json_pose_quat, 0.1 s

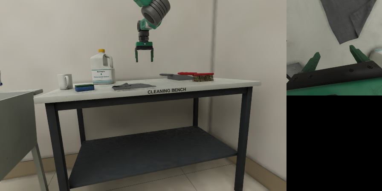R 413 -291 1027, 0 0 -100, 4 100 0, 96. Base. Camera -603 -50 970, 96 -21 -18, -22 -97 -4
{"arm": {"position": [0.413, -0.291, 1.027], "rotation": [0.000, 0.018, 1.000, 0.000], "gripper": 0.096}, "base": [0.000, 0.000, 0.000]}

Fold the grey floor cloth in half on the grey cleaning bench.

{"arm": {"position": [0.401, -0.275, 1.020], "rotation": [0.000, 0.077, 0.997, 0.000], "gripper": 0.091}}
